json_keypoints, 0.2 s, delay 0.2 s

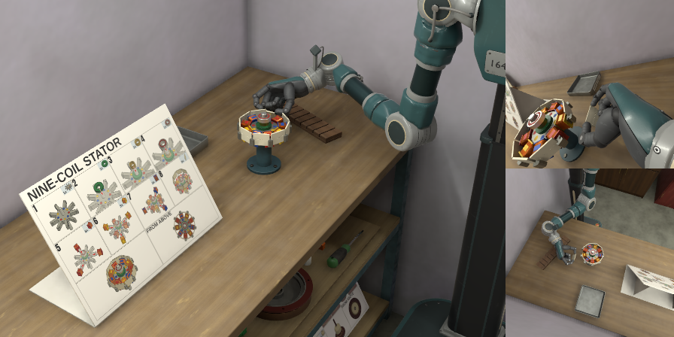R 108 -593 899, 89 8 -46, 8 -100 -2, 22, tips 17 21 107, 17 71 108, 6 45 64, -10 42 58, -22 41 52. Base. Camera 1540 333 1858, -69 -47 -55, -56 83 -1
{"arm": {"points": [2.1, -602.6, 954.2, 106.6, -571.6, 899.8, 110.1, -613.9, 899.0], "thumb": [16.7, 20.7, 106.8], "index": [17.1, 71.3, 108.1], "middle": [6.3, 44.9, 64.1], "ring": [-10.3, 41.8, 57.6], "little": [-21.6, 41.2, 52.1]}, "base": [0.0, 0.0, 0.000]}

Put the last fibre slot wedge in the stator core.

{"arm": {"points": [1.0, -592.2, 949.1, 115.6, -566.4, 921.3, 118.3, -593.4, 920.7], "thumb": [15.8, 23.0, 105.7], "index": [16.9, 66.8, 106.6], "middle": [6.3, 45.0, 64.1], "ring": [-10.5, 41.9, 57.5], "little": [-21.1, 40.4, 52.6]}, "base": [0.2, -0.1, 0.000]}
